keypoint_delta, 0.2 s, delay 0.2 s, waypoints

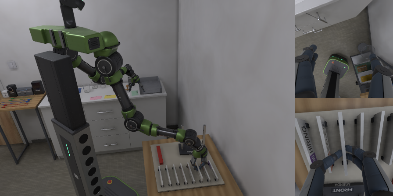R 254 1017 937, -7 99 -11, -99 -8 -10, 3, tips 0 -10 144, 12 9 146, -12 9 146. L -158 898 1842, 5 100 5, 95 -3 -30, 126, tips 0 75 145, 12 -74 147, -12 -74 147. Base. Camera 1870, -3 47 88, 100 6 0

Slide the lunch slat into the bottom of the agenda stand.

R462407543555493510567501499t500514493i500489495m500490495 L500501500500499501500499501 B499500500
